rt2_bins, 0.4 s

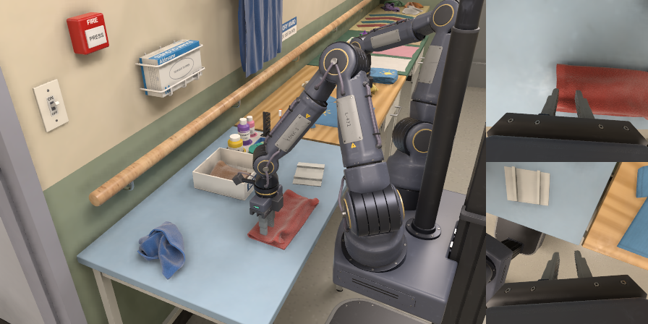R 314 -418 206, 0 0 -100, 51 -86 -1, 29. L 362 161 44, 0 0 -100, 2 -100 0, 31. Base. Camera -128 1002 830, 48 -72 -50, -84 -53 -4

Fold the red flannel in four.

0 128 128 128 128 128 128 188 128 128 113 128 128 128 182 128 128 128
